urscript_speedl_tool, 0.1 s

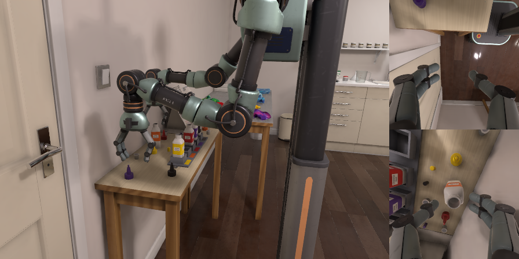R -192 380 1392, 1 100 0, -99 1 -12, 57, tips 0 -38 145, 12 37 147, -12 37 146. L -180 340 835, 0 100 0, 97 0 -25, 56, tips 0 37 145, 12 -36 147, -12 -36 147. Base. Camera 513, 1 28 96, 100 -2 0

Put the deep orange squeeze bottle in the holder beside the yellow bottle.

speedl(in_tool([0.002, 0.003, 0.113, 0.00, 0.00, 0.00]), a=5) # right
rq_move(138) # right
set_thumb([0.000, 0.000, 0.000]) # right
set_index([0.000, 0.000, 0.000]) # right
set_middle([0.000, 0.000, 0.000]) # right
speedl(in_tool([0.000, 0.000, 0.000, 0.00, 0.00, 0.00]), a=5) # left
rq_move(141) # left
set_thumb([0.000, 0.000, 0.000]) # left
set_index([0.000, 0.000, 0.000]) # left
set_middle([0.000, 0.000, 0.000]) # left
set_base([0.000, 0.000, 0.00])
